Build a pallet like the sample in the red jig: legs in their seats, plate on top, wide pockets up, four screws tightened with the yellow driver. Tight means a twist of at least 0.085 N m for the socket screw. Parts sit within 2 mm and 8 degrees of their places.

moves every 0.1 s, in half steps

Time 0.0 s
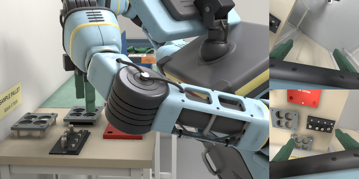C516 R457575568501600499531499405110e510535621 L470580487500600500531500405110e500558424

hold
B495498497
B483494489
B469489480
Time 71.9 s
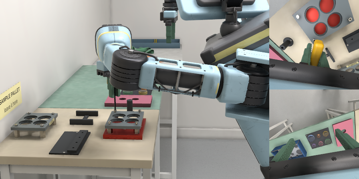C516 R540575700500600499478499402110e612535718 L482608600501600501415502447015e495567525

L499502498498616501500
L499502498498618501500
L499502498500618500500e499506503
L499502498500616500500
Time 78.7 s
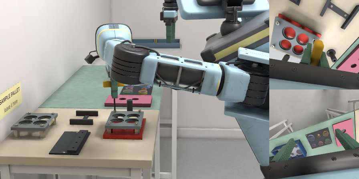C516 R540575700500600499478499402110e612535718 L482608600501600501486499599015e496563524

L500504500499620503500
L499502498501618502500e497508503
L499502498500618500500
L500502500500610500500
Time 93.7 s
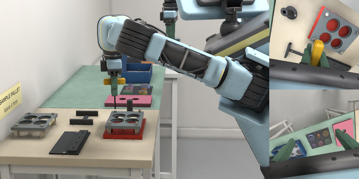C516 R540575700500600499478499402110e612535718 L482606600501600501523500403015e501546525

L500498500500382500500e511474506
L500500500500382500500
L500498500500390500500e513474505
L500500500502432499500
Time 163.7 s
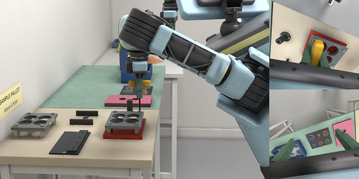C516 R540575700500600499478499402110e612535718 L504608598501600501493501400015e504541521

L499502498498618501500
L500502500498616501500e488526497
L499502498500616500500
L499502498500616500500e489526496
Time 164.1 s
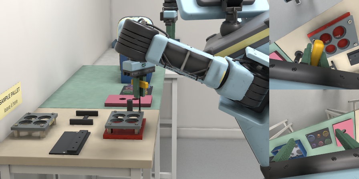C516 R540575700500600499478499402110e612535718 L504608598501600501419501442015e501547520

L501502497498616501500
L501502497499618503500
L499502498498618501500e492522501
L499502498498616501500
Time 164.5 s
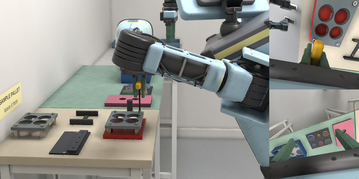C516 R540575700500600499478499402110e612535718 L504608598501600501403501526015e499553520

L499502498498616501500
L499502498498618501500e495518502
L499502498498614501500e498506501
L501502497499610503500e499504503
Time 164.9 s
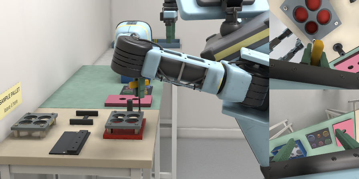C516 R540575700500600499478499402110e612535718 L504608598502600501448500586015e498556520

L499502498499608503500
L499504498498612501500e495520502
L499504498498616501500
L499504498498618501500e496516506
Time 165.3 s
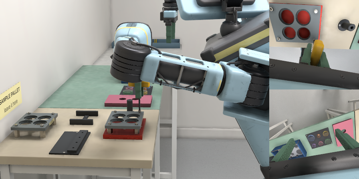C516 R540575700500600499478499402110e612535718 L504608598501600501539499592015e497560521

L499504498498616501500
L499504498498616501500e497514503
L499500498498592501500
L499492498
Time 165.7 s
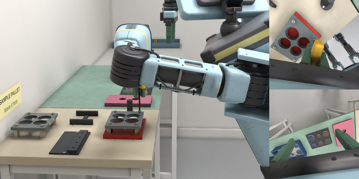C516 R540575700500600499478499402110e612535718 L504608598501600501591499541015e496563521

L499488498498482501500
L501490497500426500500
L502496499500392500500e505478496
L500500500499382498500
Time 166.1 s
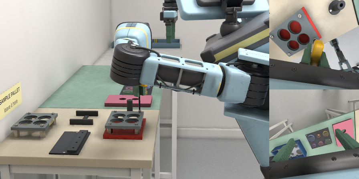C516 R540575700500600499478499402110e612535718 L504607597501600500577499563015e496561521

L500498500499382498500e505478498
L501498502500382500500
L500498500500386500500e507474497
L500500500500392500500
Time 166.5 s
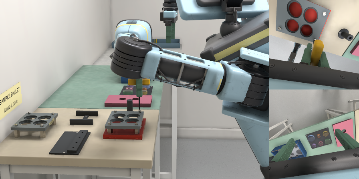C516 R540575700500600499478499402110e612535718 L504607597501600500490500599015e498556520

L500498500500394500500
L501498502500390500500
L500500500500384500500
L500500500499382498500
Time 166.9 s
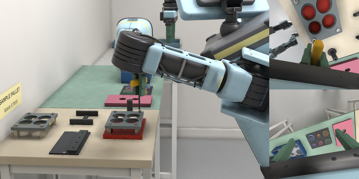C516 R540575700500600499478499402110e612535718 L504606597501600500419500559015e499553520

L500498500501382497500e508476499
L501498502500382500500
L501498502500382500500e511472500
L500500500500382500500
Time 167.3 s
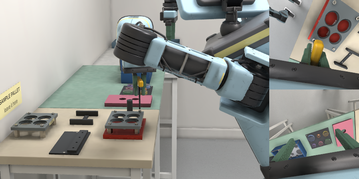C516 R540575700500600499478499402110e612535718 L504606598501600500403501475015e501547520

L500498500500382500500e514468502
L500498500502382499500
L500498500502382499500e516468502
L500500500500382500500
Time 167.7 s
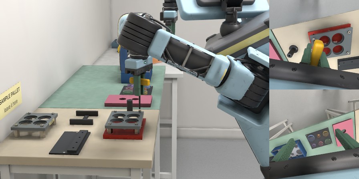C516 R540575700500600499478499402110e612535718 L504606597501600501458501409015e504541521

L500498500500382500500e519466507
L500498500502382499500
L500498500502382499500e521464508
L500498500499382498500
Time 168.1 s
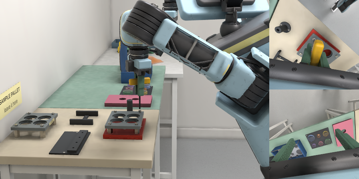C516 R540575700500600499478499402110e612535718 L504606597500600500544500410015e508534522

L500498500500392500500
L500500500500436500500e516480506
hold
L500500500500496500500
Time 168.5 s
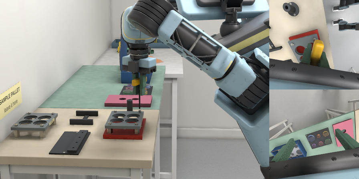C516 R540575700500600499478499402110e612535718 L504606597500600500582499443015e511529524

hold
hold
L501502502
L501506502e488514499
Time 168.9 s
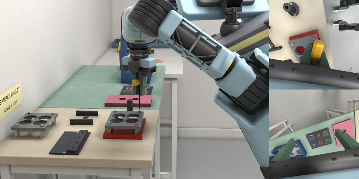C516 R540575700500600499478499402110e612535718 L504606598500600500583500444015e511529524

L501510502e483522497
L498512501502508499500e485522496
L500508500502548499500
L500504500500588500500
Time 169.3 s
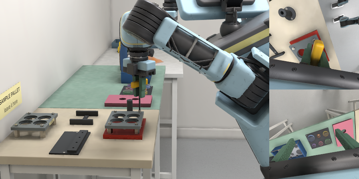C516 R540575700500600499478499402110e612535718 L504608598501600501567500425015e507534522

L500500500498606501500e482530495
L500500500498610501500
L500500500500612500500e484530494
L500502500500612500500
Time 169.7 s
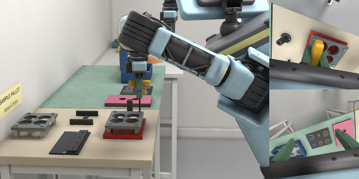C516 R540575700500600499478499402110e612535718 L504608598501600500490500401015e504541521

L500502500500610500500e487528499
L500500500500610500500
L500500500500612500500e489524496
L500502500500612500500
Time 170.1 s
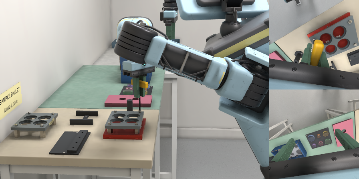C516 R540575700500600499478499402110e612535718 L504608598501600500419501441015e501547521

L502502499501612502500
L499502498501612502500e492524501
L499502498498610501500
L500502500498610501500e493522503
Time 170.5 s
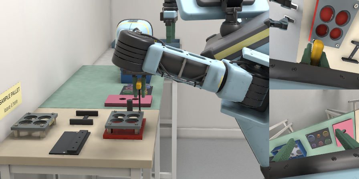C516 R540575700500600499478499402110e612535718 L504608598501600500402501520015e499553520

L500502500500612500500
L499502498500612500500e496514500
L499502498501610502500e500500500
L500502500499608503500
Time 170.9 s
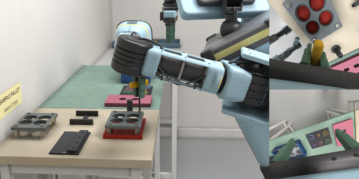C516 R540575700500600499478499402110e612535718 L504608598501600501441500580015e498556520

L500502500498608501500
L500502500500610500500e495518504
L499502498500612500500
L499500498501612502500
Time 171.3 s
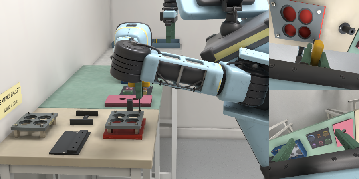C516 R540575700500600499478499402110e612535718 L504608598501600500519500598015e497560521

L500502500500612500500e496520500
L498502501500612500500
L500502500500612500500e497514503
L500500500500606500500
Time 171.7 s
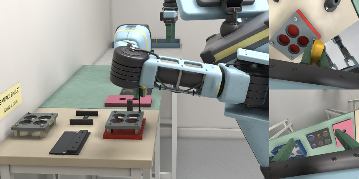C516 R540575700500600499478499402110e612535718 L504608598501600501591499542015e496564521

L500494500500564500500
L500488500500510500500
L500488500500452500500
L500492500500406500500e505478496
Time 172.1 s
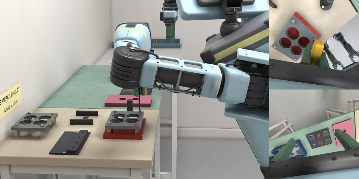C516 R540575700500600499478499402110e612535718 L504607598501600501587499549015e496564522

L500498500500386500500e505474498
L500498500500384500500
L500500500500382500500e505480496
L500500500500382500500
